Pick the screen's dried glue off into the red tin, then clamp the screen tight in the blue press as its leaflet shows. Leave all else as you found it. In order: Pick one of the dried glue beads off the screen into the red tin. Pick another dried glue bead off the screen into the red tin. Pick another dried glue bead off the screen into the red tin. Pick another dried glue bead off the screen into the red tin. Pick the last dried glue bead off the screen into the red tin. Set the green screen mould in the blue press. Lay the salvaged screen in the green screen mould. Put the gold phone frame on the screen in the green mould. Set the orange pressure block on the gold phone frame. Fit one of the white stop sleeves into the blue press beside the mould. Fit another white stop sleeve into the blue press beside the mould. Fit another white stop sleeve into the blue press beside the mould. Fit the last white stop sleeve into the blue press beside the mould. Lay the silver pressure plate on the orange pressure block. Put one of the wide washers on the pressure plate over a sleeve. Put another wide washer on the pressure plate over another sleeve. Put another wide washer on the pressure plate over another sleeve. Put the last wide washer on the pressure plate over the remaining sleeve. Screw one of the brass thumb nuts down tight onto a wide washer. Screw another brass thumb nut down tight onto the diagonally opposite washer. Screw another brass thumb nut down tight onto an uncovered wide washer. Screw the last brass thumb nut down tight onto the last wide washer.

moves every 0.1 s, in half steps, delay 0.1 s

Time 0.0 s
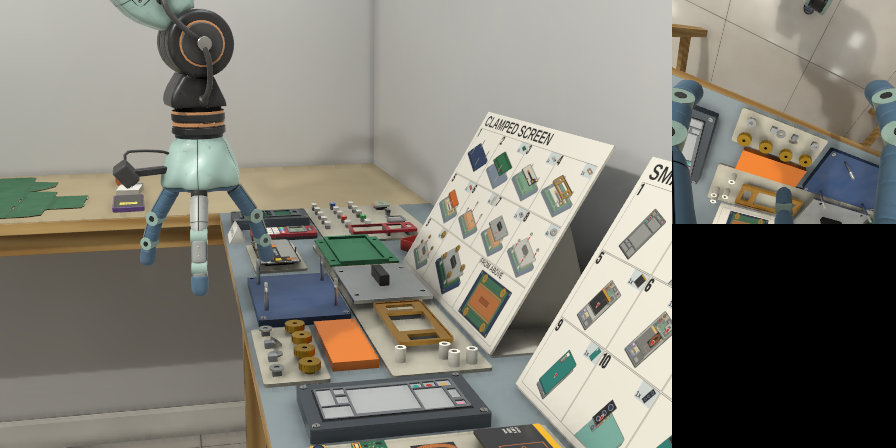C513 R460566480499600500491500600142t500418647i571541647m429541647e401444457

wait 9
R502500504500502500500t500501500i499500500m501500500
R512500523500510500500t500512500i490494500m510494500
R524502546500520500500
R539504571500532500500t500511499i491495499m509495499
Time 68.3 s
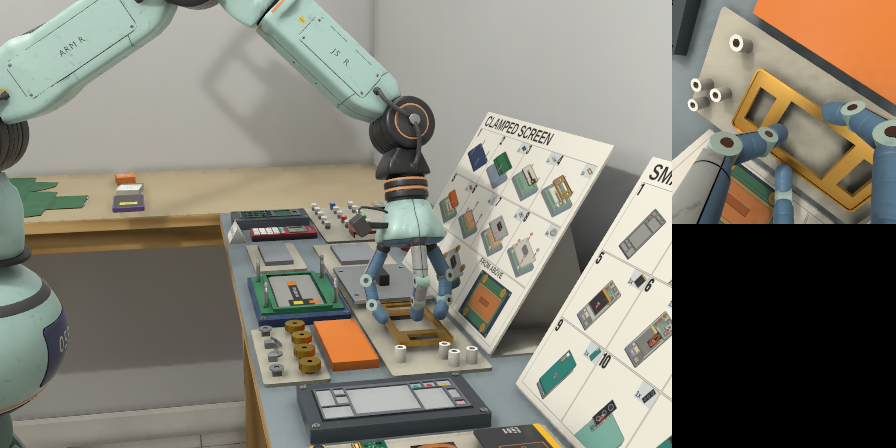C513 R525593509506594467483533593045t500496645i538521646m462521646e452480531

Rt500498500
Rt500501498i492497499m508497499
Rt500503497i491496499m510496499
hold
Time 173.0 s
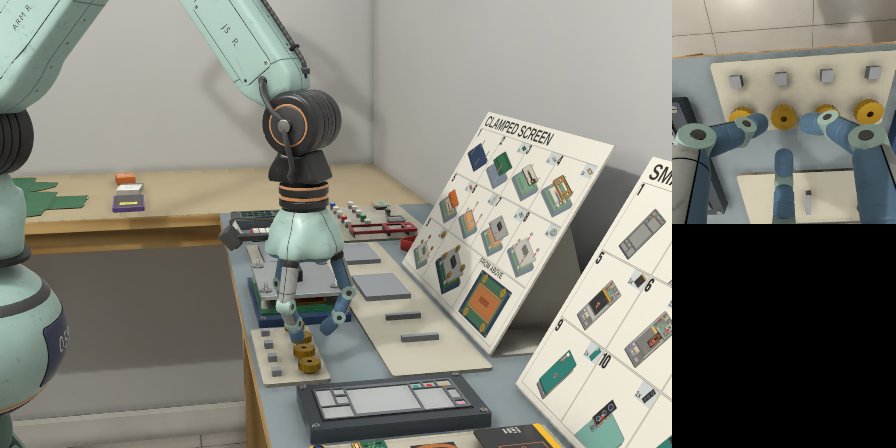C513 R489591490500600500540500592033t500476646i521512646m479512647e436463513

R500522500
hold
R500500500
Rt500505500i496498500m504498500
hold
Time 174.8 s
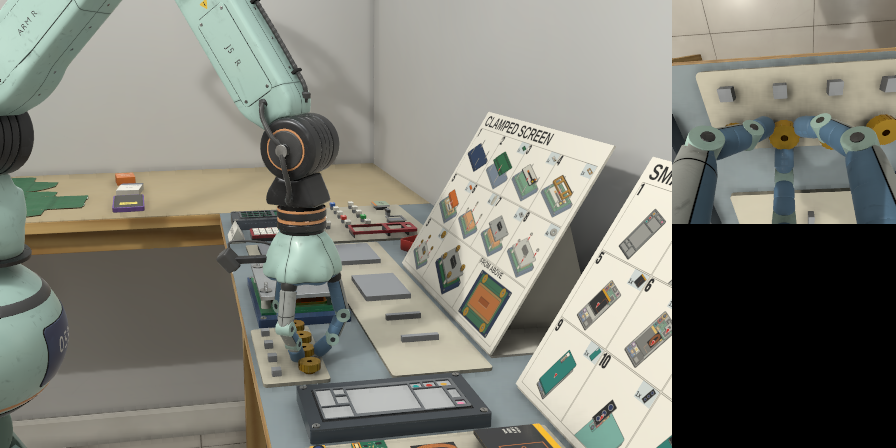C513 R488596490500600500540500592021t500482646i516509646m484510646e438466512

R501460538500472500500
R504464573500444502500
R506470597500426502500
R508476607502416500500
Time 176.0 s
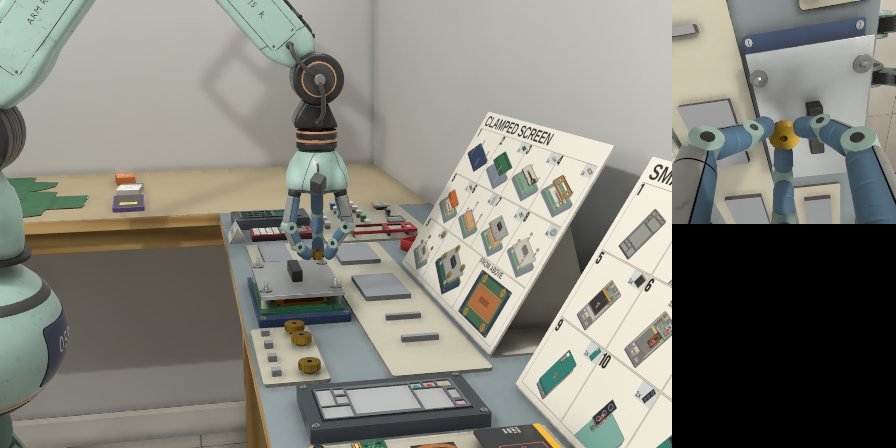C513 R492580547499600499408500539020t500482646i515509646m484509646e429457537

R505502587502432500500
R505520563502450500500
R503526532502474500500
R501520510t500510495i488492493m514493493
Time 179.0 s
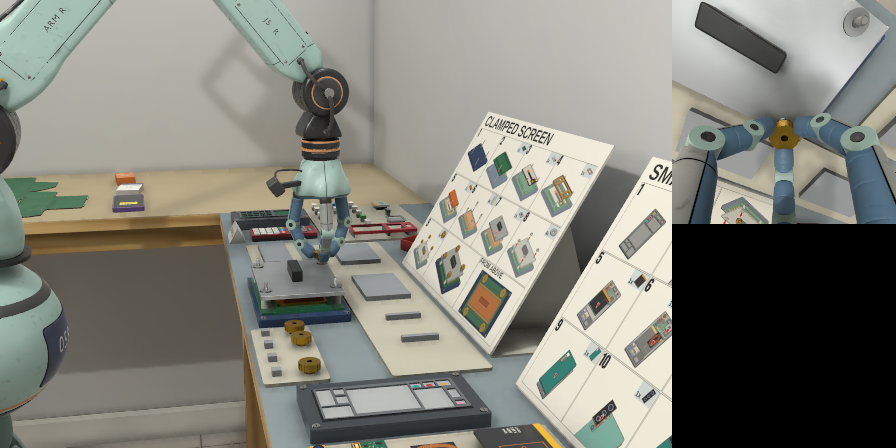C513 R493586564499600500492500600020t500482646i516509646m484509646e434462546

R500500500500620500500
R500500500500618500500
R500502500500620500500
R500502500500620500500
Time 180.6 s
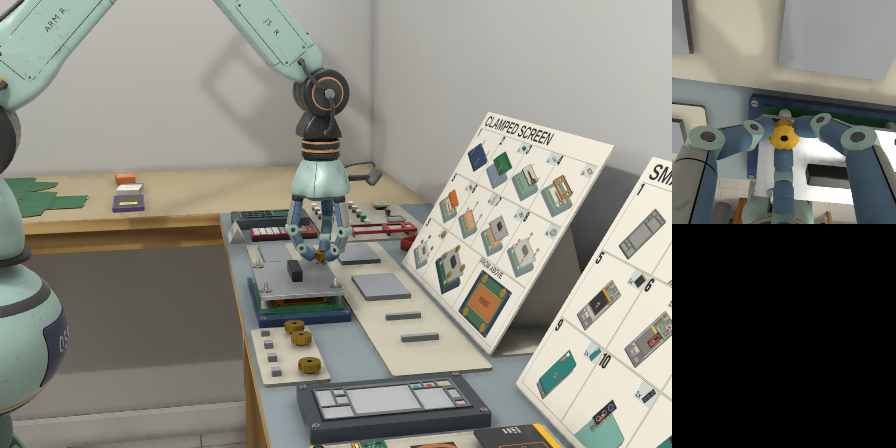C513 R493587564499600500469500405020t500482646i516509646m484509646e434463546

R500502500500612500500
R500502500500570500500
R500500500498526500500
hold
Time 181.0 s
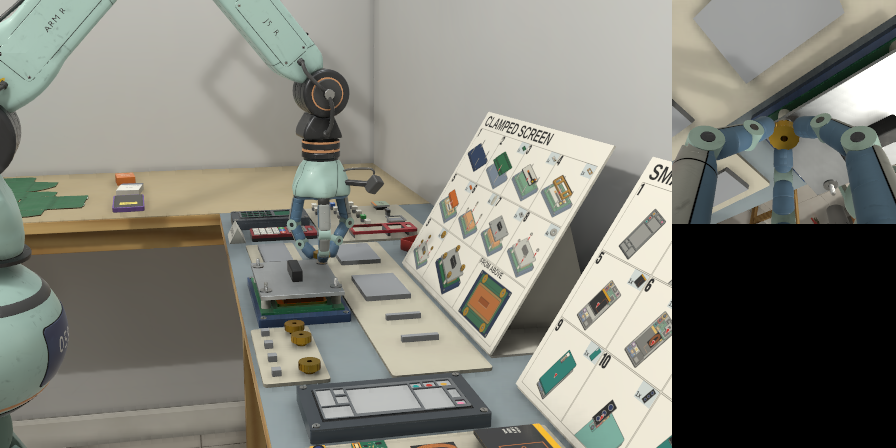C513 R493587564499600501418500442020t500482646i516509646m484508646e434463546

hold
R500502498500496500500t500508496i490495495m510495495
R500502498500484500500t500503499i497498499m503498499
R500500498500446500500t500499500i501500500m499500500
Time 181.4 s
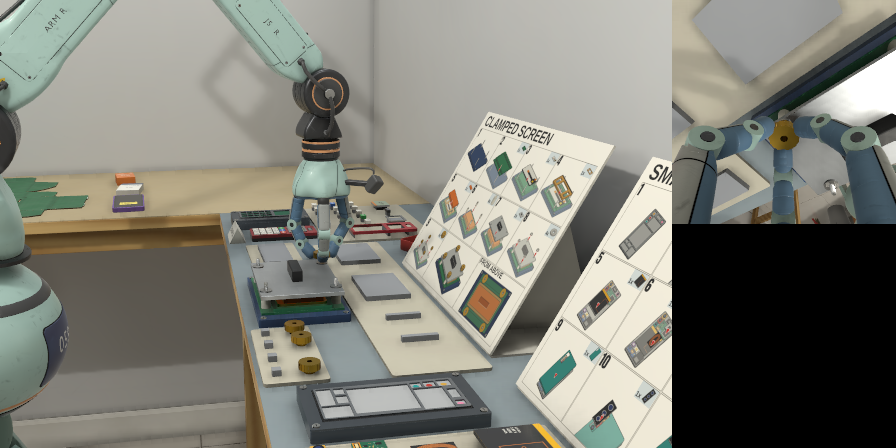C513 R493587564499600500420499441021t500482646i516509646m483509646e434463546

R500500500502406500500t500497500i503501500m498501500
R500502500502386500500t500497500i503501500m498502500
R500502500500382500500
R500500500500380500500m499501500
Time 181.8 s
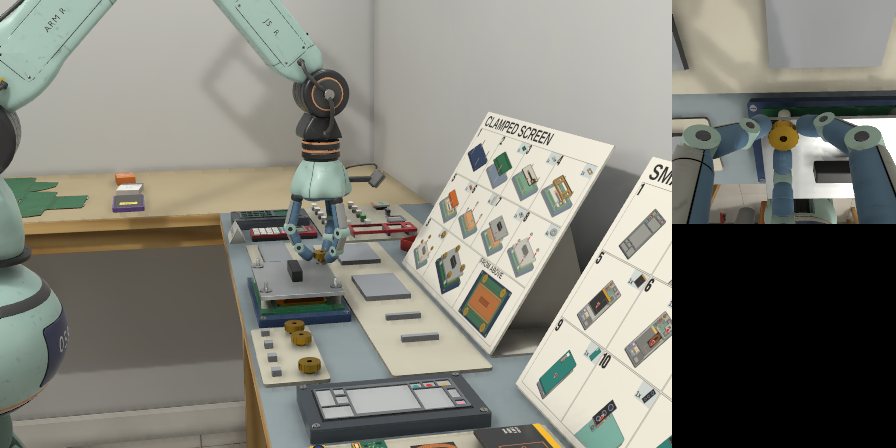C513 R493587564499600500475500403027t500478647i518511646m481510647e434463546

R500500500500380500500
R500500500500384500500t500499500m499501500
R500500500500382500500i501501500
R500500500500384500500
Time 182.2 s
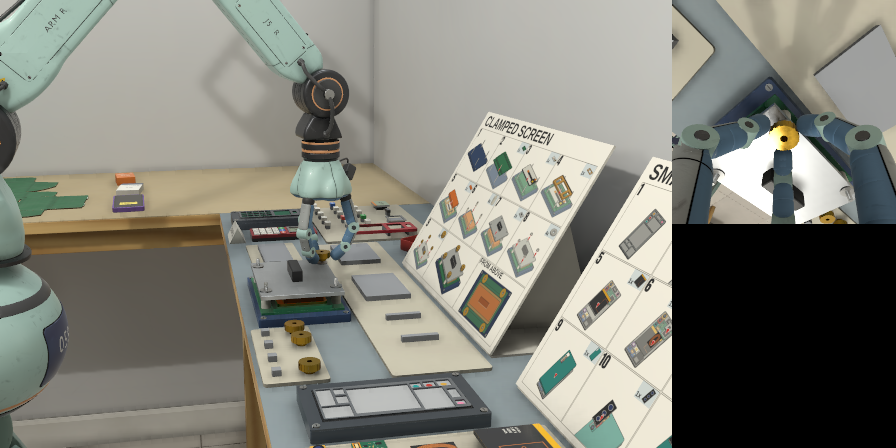C513 R493587564499600500559500419028t500477647i519511646m480510647e434463546

R500500500502382500500i501501501m500501500
R500500500502382500500
R500500500500384500500
R500500500500382500500
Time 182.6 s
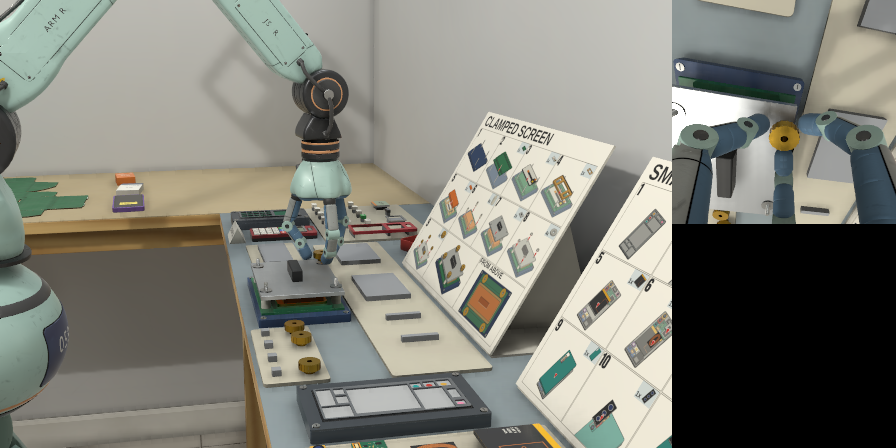C513 R493587564499600500600501495030t500477647i520512647m480511647e434463546

R500500500500382500500
R500500500500382500500
R500500500500384500500
R500500500500384500500
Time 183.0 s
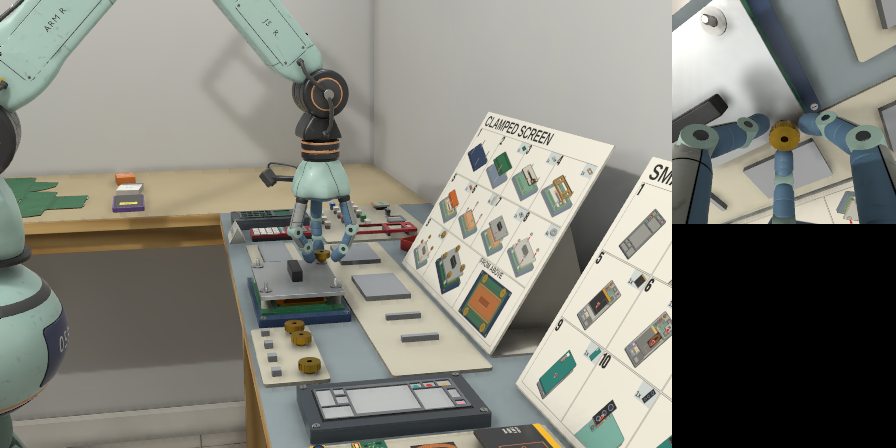C513 R493587564499600500568500573030t500477647i520512647m480512647e434462546

R500500500500382500500
R500500500500382500500
R500500500500382500500
R500500500500384500500
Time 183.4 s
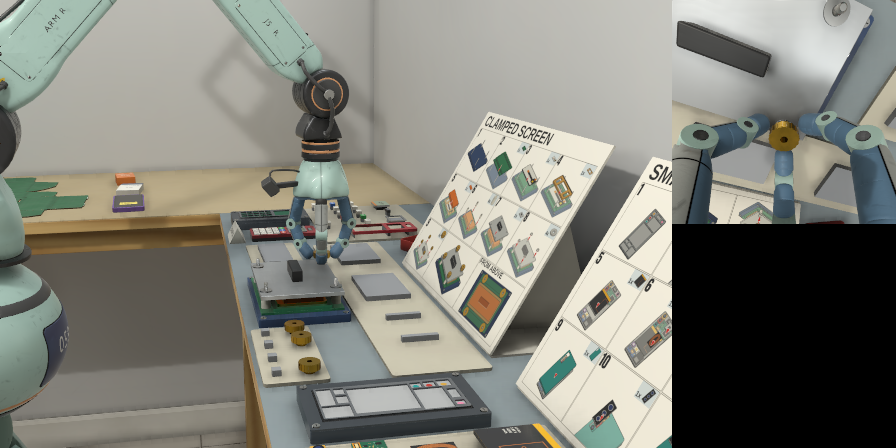C513 R493587564499600500487499599030t500477647i520512647m480512647e434463546

R500500500500382500500
R500500500500382500500
R500500500500380500500t500505500i495497500m505497500
R500500500500382500500
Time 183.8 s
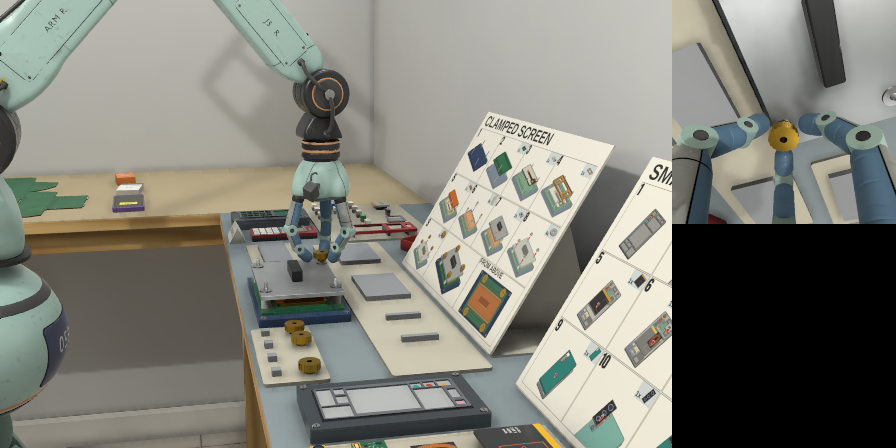C513 R493587564499600500416499554030t500477647i520512647m480512647e434463546

R500500500502390500500t500505500i495497500
R500500500502430500500t500500499i495497500m501500500
Rt500504499i496497498m505499498
Rt500509496i490493494m512495494
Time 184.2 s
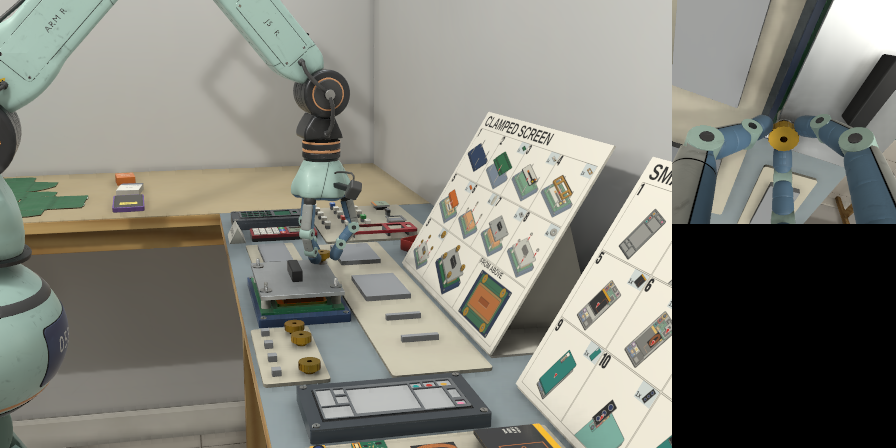C513 R493587564499600500400499493023t500480647i516510648m482509647e434463546

Rt500511496i488492493m514494493
R500500500500508500500
R500498500500548500500
R500498500498592500500
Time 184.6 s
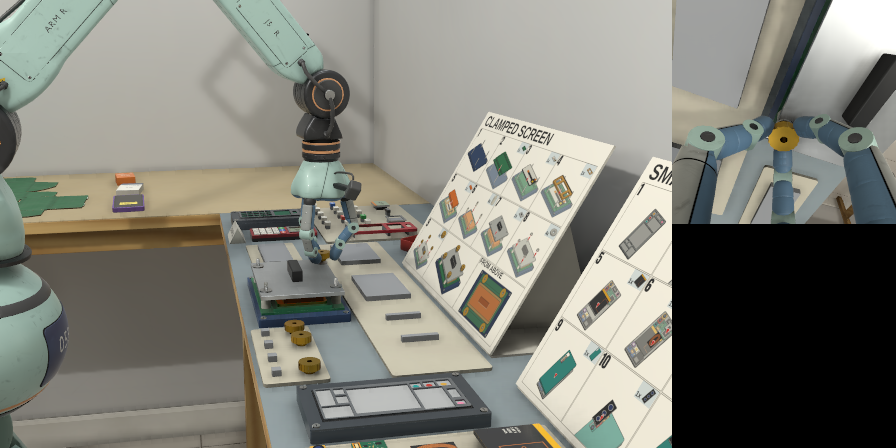C513 R493587564499600500400499499021t500481647i515509647m483509646e434463546

R500500500498616500500i487492493m513494494
R500500500500618500500t500511495i486491492m515493493
R500498500500618500500t500512494i484491490m516492491
R500498498500616500500t500513494i483490490m517491491
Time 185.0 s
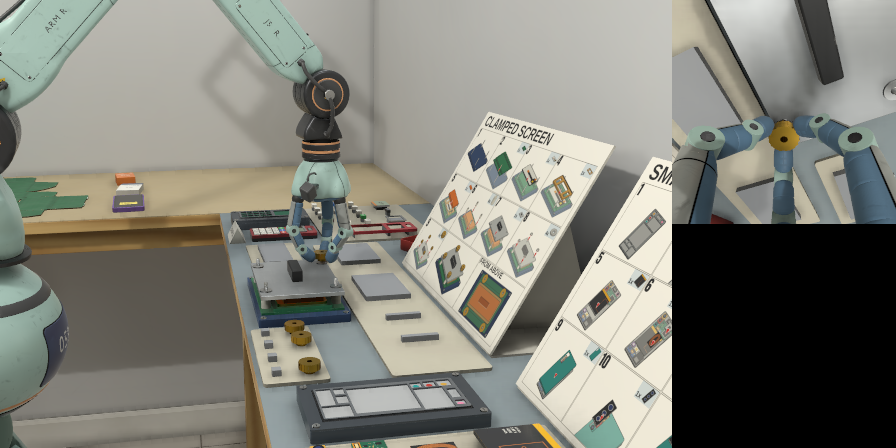C513 R493587564499600500432499574020t500481647i516509647m484509646e434463546

R500500500500620500500
R498498500500620500500
R498498500500618500500
R500498500500620500500
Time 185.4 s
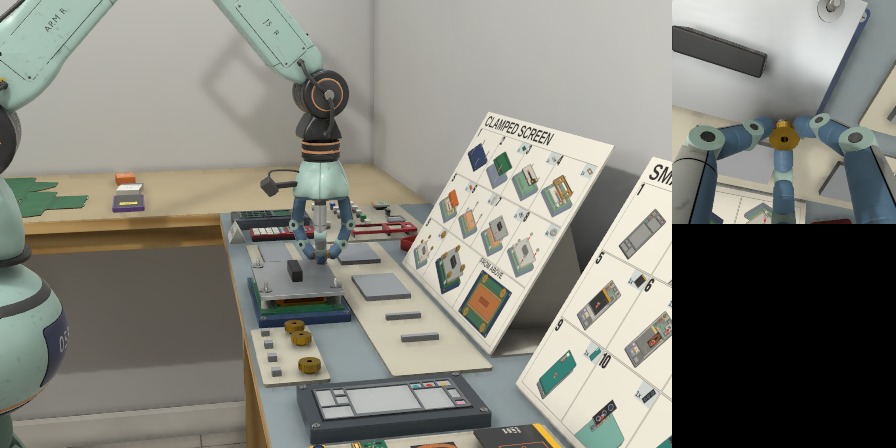C513 R493587564499600500514500599020t500482646i516509647m484509646e434463546

R500498500500618500500
R500498500500620500500
R500498500500618502500
R500498500500620502500
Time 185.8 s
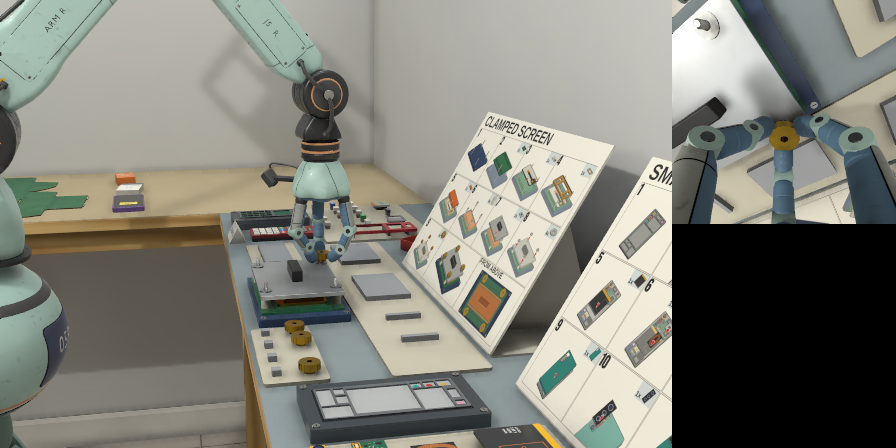C513 R493587564500600500585500552020t500482646i516509647m484508646e434463546

R500498500500620500500
R500498500498618500500
R500498500498618500500
R500500500500620500500
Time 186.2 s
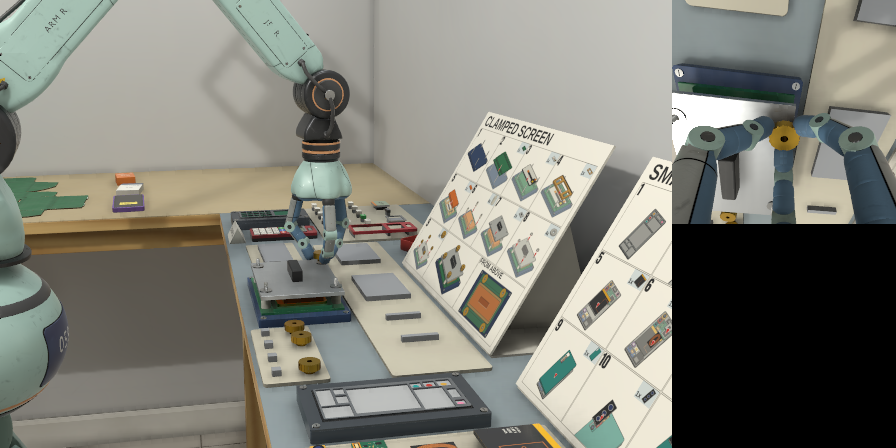C513 R493587564499600500595501467020t500482646i516508647m485508646e434463546

R500498500500620498500
R500498500500618500500
R500498500500620500500i482491490m516492492
R500498500500618500500
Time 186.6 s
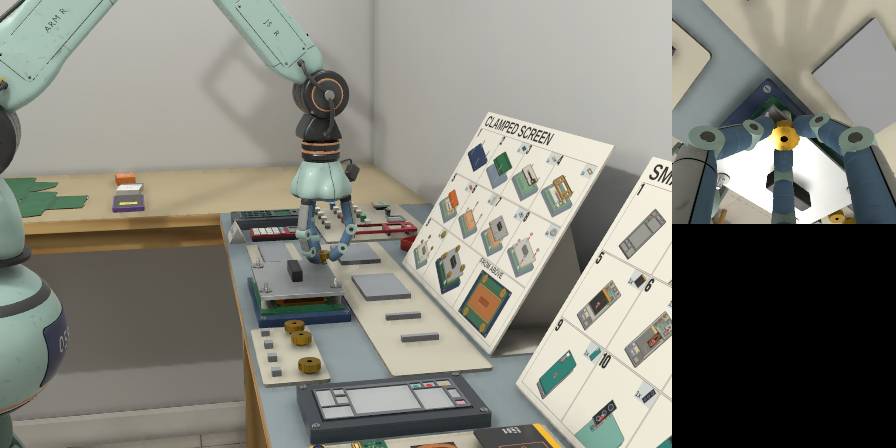C513 R493587564499600500534501406020t500482646i516508647m484508646e434463546

R500498500498618500500
R500498500498618500500
R500500500500618500500
R500498498500612500500
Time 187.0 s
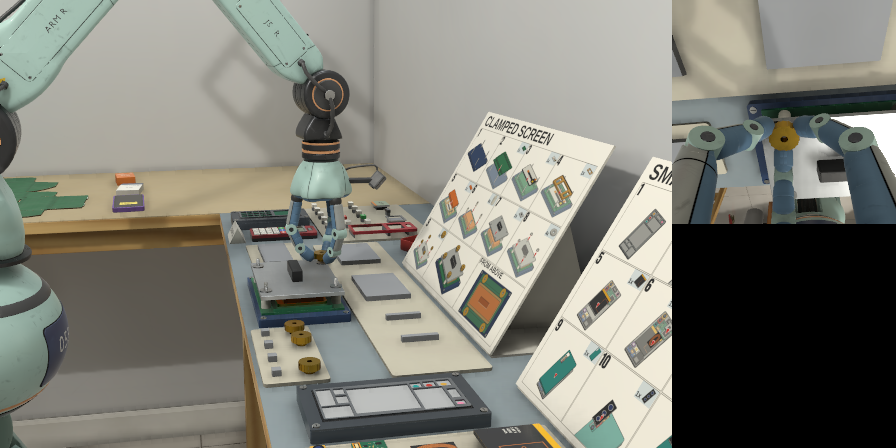C513 R493587564499600500449499414020t500482646i516509647m484509647e434463546

R500498498500570500500
R500500500500524500500
Rt500511495i485492491m514493492
Rt500509496i487493493m512495494
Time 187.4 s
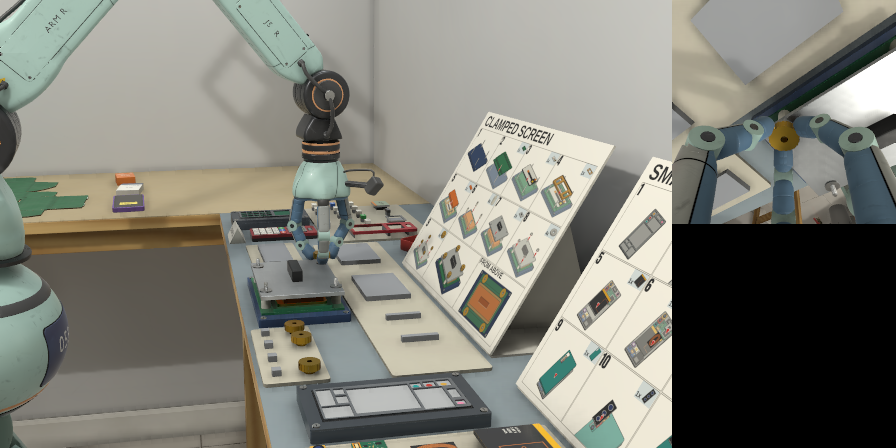C513 R493587564499600500418499442020t500482646i515509647m484508647e434463546

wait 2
R498498498
hold
Ri486493493
Rt500511495i484492492m514493493
Rt500512495i483491491m516492492
Rt500513494i482491490m516492491
Rt500507497i491495495m509496496
R500498498500496500500t500500499i500500501m500501500
R500498498500468500500t500498500i502501500m498501500
R500498498500422500500t500496500i504502500m497502500
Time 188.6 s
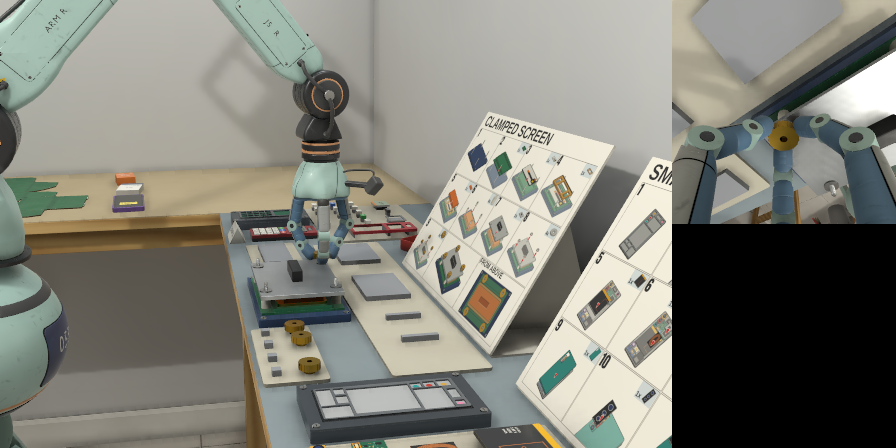C513 R493587564499600500419499441022t500481647i516509647m483508647e434463546

R500498500500392500500
R500500500500384500500m498502500
R500500500500384500500i502501500
R500500500500382500500
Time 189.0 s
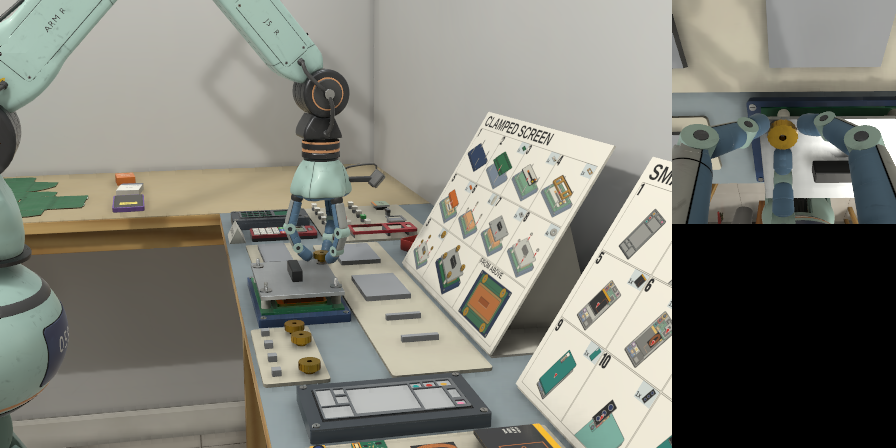C513 R493587564499600500476500403029t500477647i519511647m480510647e434463546

R500500500502382500500m500501500
R500500500502382500500
R500500500500384500500
R500500500500382500500
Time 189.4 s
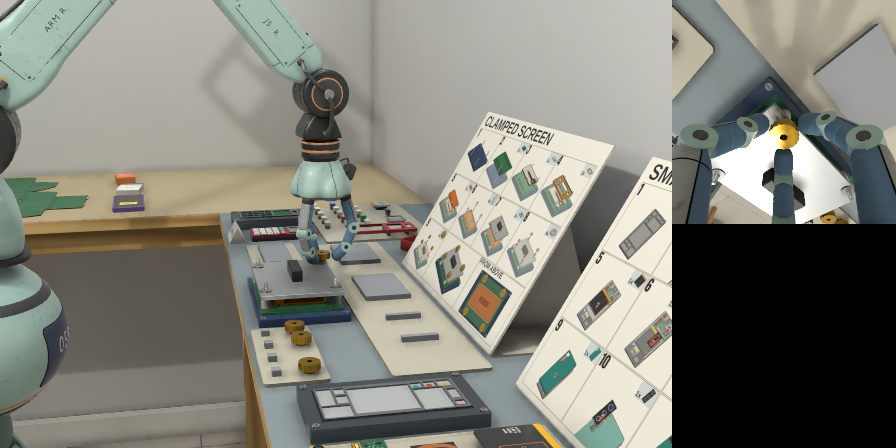C513 R493587564499600500559501419031t500477647i520512647m480511647e434463546

R500500500500382500500
R500500500500382500500
R500500500500382500500
R500500500500382500500
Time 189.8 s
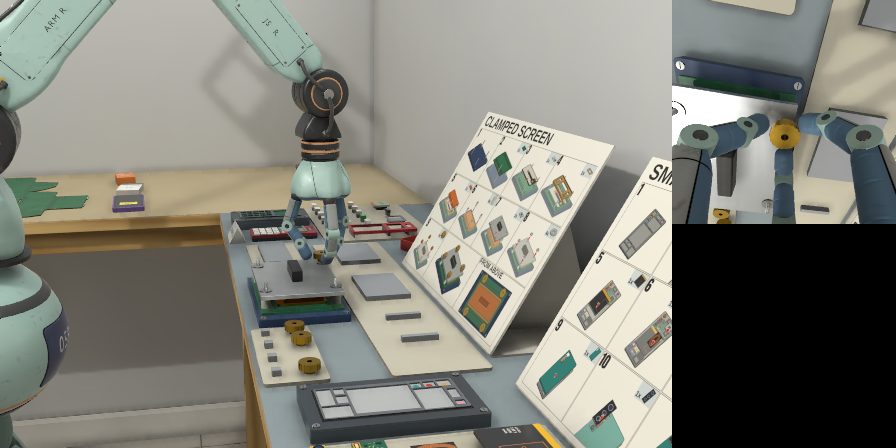C513 R493587564500600500600500494031t500477647i520512647m480512647e434462546

R500500500500382500500
R498500500500382500500
R500500500500382500500
R500500500500382500500
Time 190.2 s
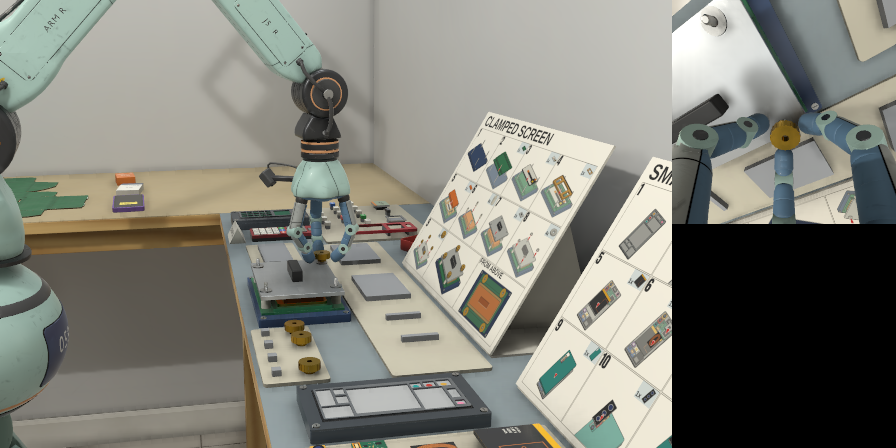C513 R492587564500600500568500573031t500477647i520512647m480512647e434462546

R500502500500382500500
R500500500500382500500
R500500500500382500500
R500500500500382500500
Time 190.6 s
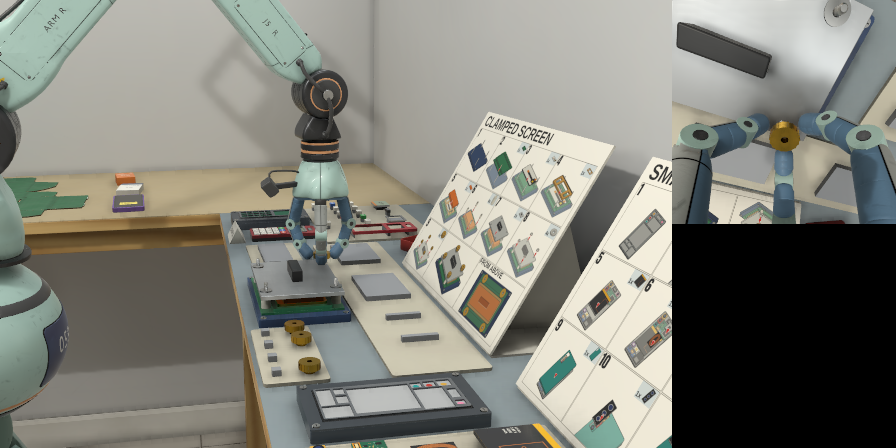C513 R492587564500600501487499599031t500477647i520512647m480512647e434462545

R500500500500382500500
R500500500500382500500
R500500500500382500500t500505500i495497500m505497500
R500500500500382500500
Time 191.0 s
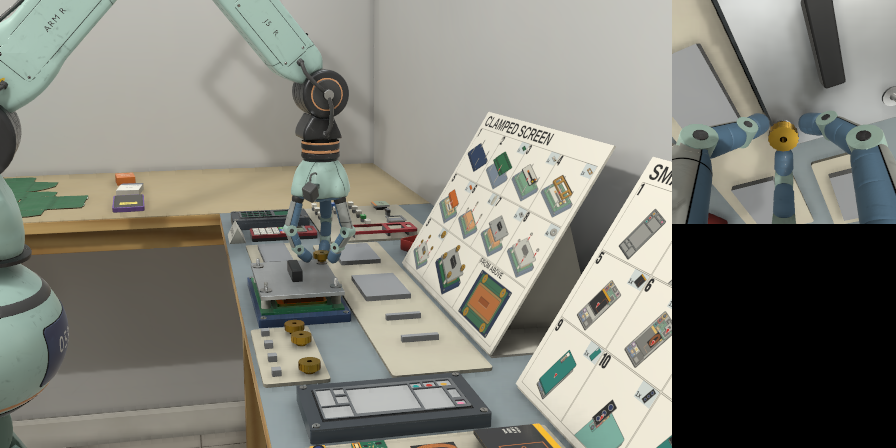C513 R492587564499600501416499554031t500477647i520512647m480512647e434463545

R500500500500408500500t500505500i495497500m505497500
R500500500500456500500t500500499i495497500m501500500
Rt500503499i497498499m505498498
Rt500508497i492495496m511495495
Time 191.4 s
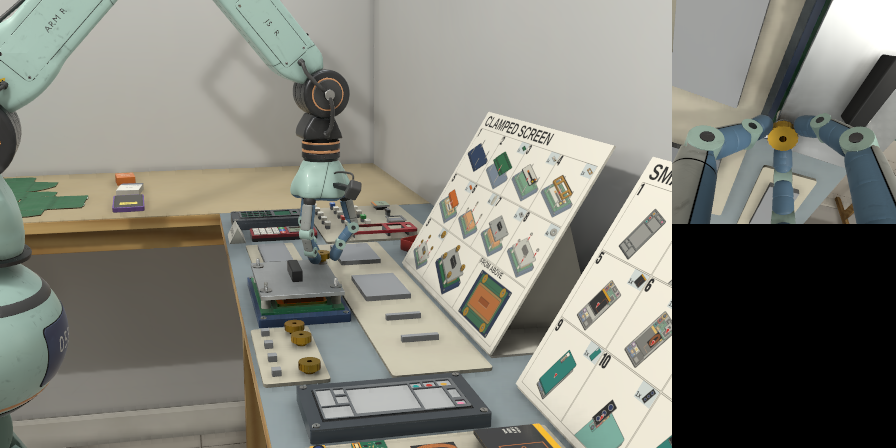C513 R492587564499600500400499493023t500480647i516509647m482509648e434463546

Rt500511496i489493493m515492493
Rm514492493
R500500500500508500500m513492493
R500500500500548500500m512492493
R500500500500592500500i490493494
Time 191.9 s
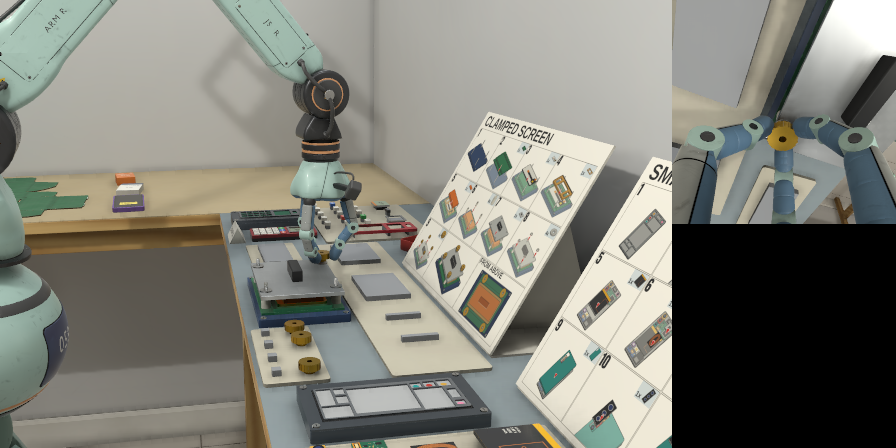C513 R492587564499600500400499495020t500481647i515509646m484509647e434463546

R500498500500614500500
R500498498500618500500t500511495i488492493m513490493
R500500498500620500500t500512494i486491492m514489491
R500500498500620500500t500513494i485490491m516488490
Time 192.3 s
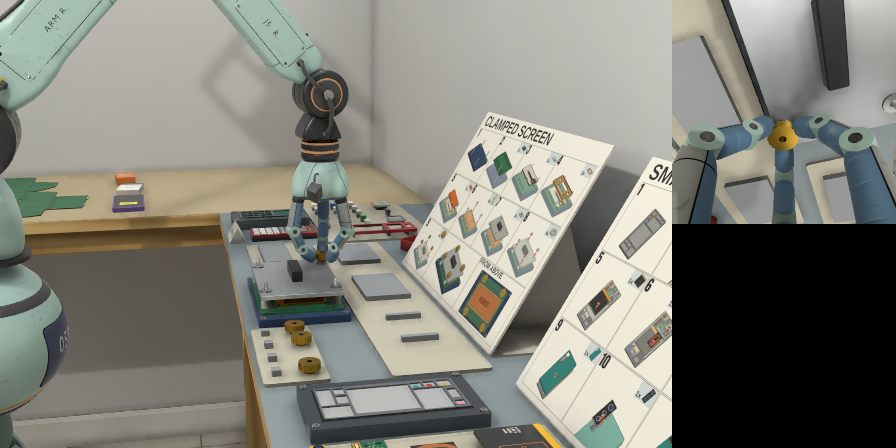C513 R492587564499600501425499566020t500481647i515509646m484510647e434463545

R500498498498620500500
R500498498498618502500
R500498498500620500500m516487490
R500498498500618500500
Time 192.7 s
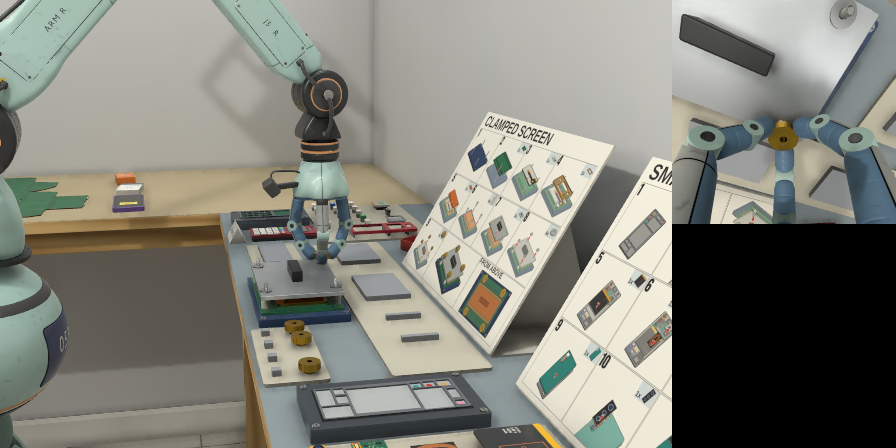C513 R492587564499600500504500600020t500482646i515509646m484510647e434463546

R498498498500618500500
R498498498500618500500
R498498498500620500500
R498498498500620502500
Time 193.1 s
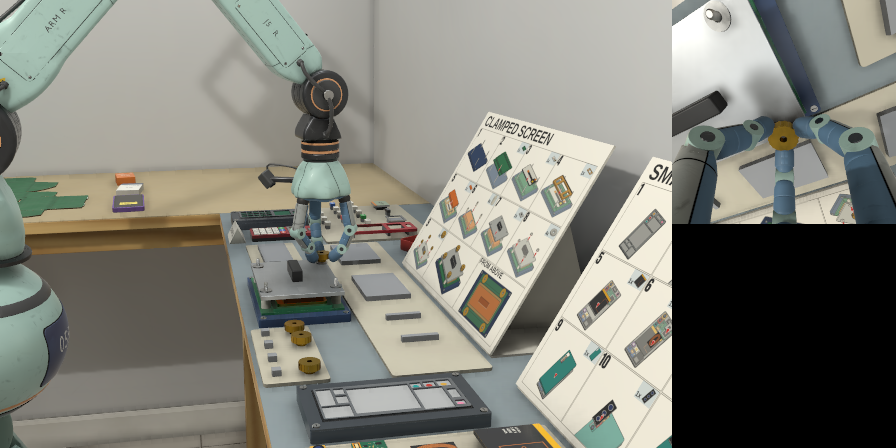C513 R493587564500600500579500561020t500482646i515509646m484510647e434463546

R498498498500620502500m515486490
R498498498500620500500
R498498498500618500500
R498498498500618500500
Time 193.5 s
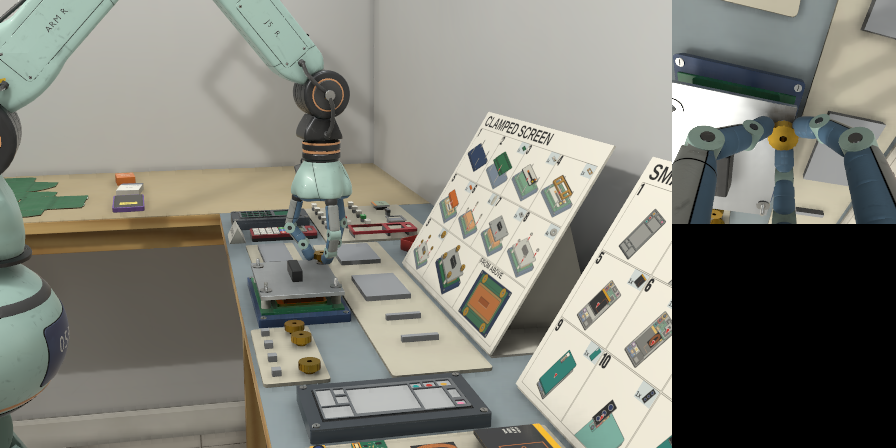C513 R493587564499600500597501477020t500482646i515509646m484509647e434463546

R498498498500620500500
R496498500498620500500
R496498500500620502500m514487491
R498498500500620502500
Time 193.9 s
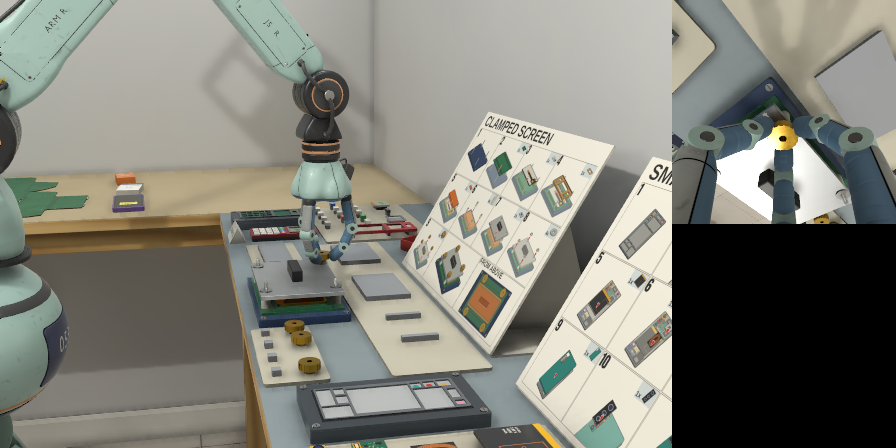C513 R493587564499600500545500411020t500481647i515509646m484509647e434463546

R498498500500620500500
R498498500498618500500
R498498500498618500500
R500498502500610500500
